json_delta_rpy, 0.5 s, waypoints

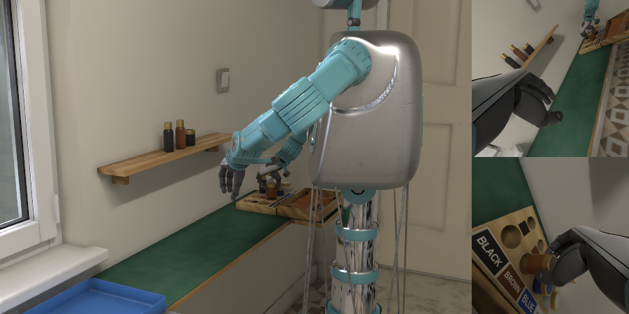R 349 -477 81, -7 -49 -87, 99 -16 2, 37, tips 15 21 124, 22 71 125, 4 73 125. L 344 199 243, 15 -21 -97, -56 79 -26, 26, tips 15 -27 124, 21 -67 125, 4 -68 125. Base. Camera -33 1699 678, 23 -95 -21, -97 -23 -1

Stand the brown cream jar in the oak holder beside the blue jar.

{"right": {"position": {"x": -2.0, "y": 3.8, "z": -4.9}, "rotation": {"roll": 0.0, "pitch": 1.0, "yaw": 0.0}, "grip": 0.23, "thumb": {"thumb_x": 0.2, "thumb_y": 12.5, "thumb_z": -2.2}, "index": {"index_x": -0.4, "index_y": -6.6, "index_z": -1.1}, "middle": {"middle_x": 0.2, "middle_y": -5.5, "middle_z": -1.6}}, "left": {"position": {"x": 0.1, "y": 0.2, "z": 0.2}, "thumb": {"thumb_x": -0.1, "thumb_y": 0.2, "thumb_z": 0.0}, "index": {"index_x": 0.0, "index_y": -0.3, "index_z": 0.4}, "middle": {"middle_x": 0.0, "middle_y": 0.5, "middle_z": 0.0}}, "base": {"forward": -0.1, "left": -0.2, "turn_left": 0.0}}
